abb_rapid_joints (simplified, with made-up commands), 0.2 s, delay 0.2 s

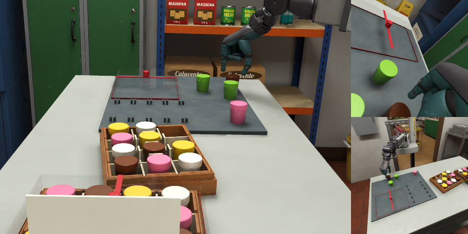R joints 21 94 48 -6 -57 11, 648 -226 958, 1 0 -100, 87 -49 0, 29, tips 15 14 122, 15 82 123, 7 36 86, -9 31 78, -19 32 70. Torso joints 621. Base. Camera 669 1034 1240, 11 -94 -33, -99 -12 3
MoveAbsJ [20.5,94.0,48.5,-6.2,-57.3,10.8], v10, fine, tool0;
g_MoveTo 29.5;
Set_thumb [14.7,14.4,121.7];
Set_index [15.0,81.6,123.1];
Set_middle [6.7,36.1,86.0];
Set_ring [-9.1,31.3,78.2];
Set_little [-18.5,32.3,70.4];
Set_torso [620.9];
Set_base [0.0,0.0,0.0];

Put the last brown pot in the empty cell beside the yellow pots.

MoveAbsJ [20.6,92.1,47.6,-6.3,-55.3,11.0], v40, fine, tool0;
g_MoveTo 12.8;
Set_thumb [14.7,25.1,121.7];
Set_index [15.0,69.0,123.1];
Set_middle [6.7,36.2,86.2];
Set_ring [-9.2,31.1,77.5];
Set_little [-18.0,32.7,71.1];
Set_base [-0.1,0.2,0.0];
